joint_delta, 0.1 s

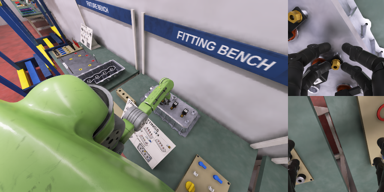R joints 77 -54 96 67 126 140 -16, 147 -494 167, 0 0 -100, 42 91 0, 126, tips 18 -74 147, 18 74 147, -18 74 147, -18 -74 147. L joints 0 -11 80 25 33 -104 -12, 560 197 100, 13 -1 -99, -70 70 -10, 16, tips 18 16 147, 18 -16 147, -18 -16 147, -18 16 146. Torso joints 841. Base. Head 38 53. Camera 90 45 806, 47 37 -80, 61 -79 0

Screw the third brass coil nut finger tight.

R500498503498503496503500i500500500m500500500 L497527494471499507793499t500500500i500500500m500500500r500500500 B500500500 E499500
